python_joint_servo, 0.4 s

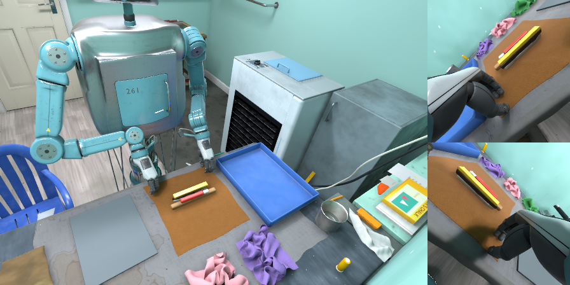R joints 25 27 -84 117 -16 -89 84, 296 -60 17, 4 0 -100, 100 0 4, 26, tips 15 27 125, 21 67 125, 4 67 125. L joints -21 21 -22 126 -13 -60 35, 303 188 18, 4 0 -100, -100 0 -4, 24, tips 15 -27 125, 21 -66 126, 4 -66 125. Torso joints 387. Base. Camera 945 -253 814, -62 46 -64, 53 84 9
right.servo_j([0.429, 0.472, -1.458, 2.045, -0.272, -1.545, 1.473])
right.gripper.move(0.026)
right.move_thumb(0.015, 0.027, 0.125)
right.move_index(0.021, 0.067, 0.125)
right.move_middle(0.004, 0.067, 0.125)
left.servo_j([-0.374, 0.374, -0.391, 2.198, -0.231, -1.054, 0.615])
left.gripper.move(0.024)
left.move_thumb(0.015, -0.027, 0.125)
left.move_index(0.021, -0.066, 0.126)
left.move_middle(0.004, -0.066, 0.125)
torso.move(0.387)
base.move(0.000, 0.000, 0.000)

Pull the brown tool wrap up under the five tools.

right.servo_j([0.428, 0.470, -1.458, 2.036, -0.274, -1.536, 1.475])
left.servo_j([-0.375, 0.375, -0.389, 2.191, -0.230, -1.045, 0.617])
